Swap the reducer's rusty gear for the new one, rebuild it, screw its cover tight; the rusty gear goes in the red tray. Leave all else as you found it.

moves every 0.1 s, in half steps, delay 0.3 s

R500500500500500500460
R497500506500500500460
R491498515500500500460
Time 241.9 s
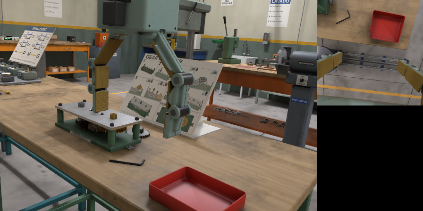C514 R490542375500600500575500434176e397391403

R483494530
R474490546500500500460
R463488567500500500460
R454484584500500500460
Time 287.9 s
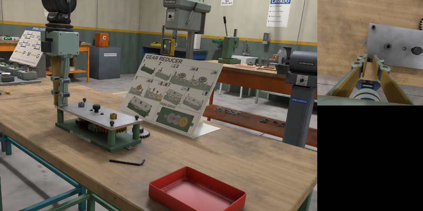C514 R413565500500600501575501434018e376379450

R520500538
R527500533
R522500516
R505500495
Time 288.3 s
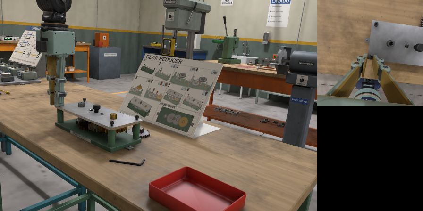C514 R414565503501600500575499434019e376380452

R489500482
R487500484
hold
hold
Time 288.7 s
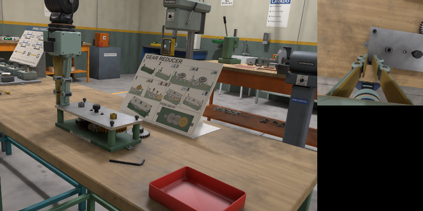C514 R415565503500600500575500434018e377381453

hold
R500484500
R500468500500500500522
R500452498
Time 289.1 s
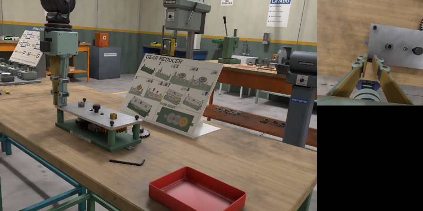C514 R414565502500600500575500434018e377380452

R506448499
R517464493
R535488486
R560504478
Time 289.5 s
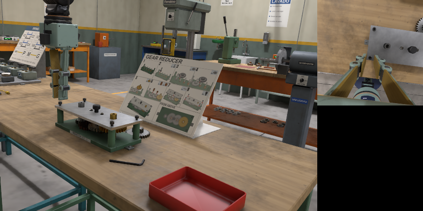C514 R415556502501600501575500434039e372376445

R578508468
R591510462
R598510461
R591506462
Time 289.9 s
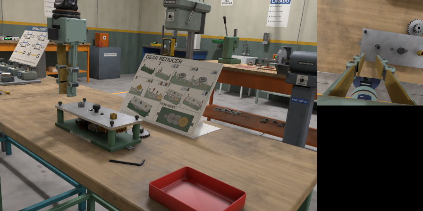C514 R427555497499600501575501434040e378377443

R578506468
R552506478
R533508487
R515518494
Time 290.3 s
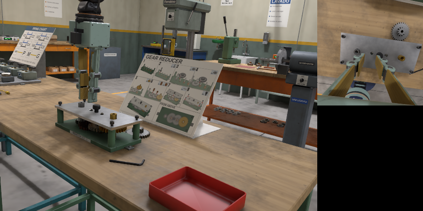C514 R446556490498600501575502434040e390381441

R505526497
R500528500
R498522500
R500512500
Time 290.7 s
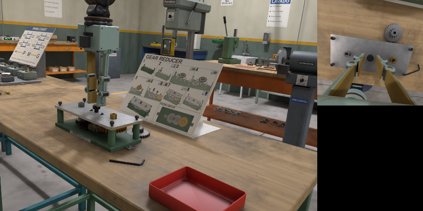C514 R450560488499600501575501434040e394383442

hold
hold
R500500500500500500461
R500500500
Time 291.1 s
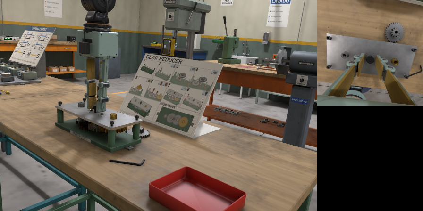C514 R450563488500600500575500434040e395384444

hold
hold
hold
hold
hold
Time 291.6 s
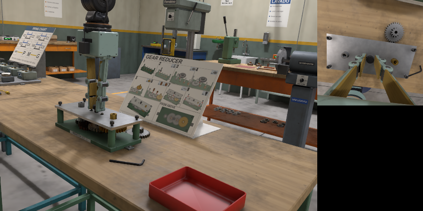C514 R450563488500600500575500434025e395384444

hold
R500484500
R500466500
R500440500
R502422500
R511434494
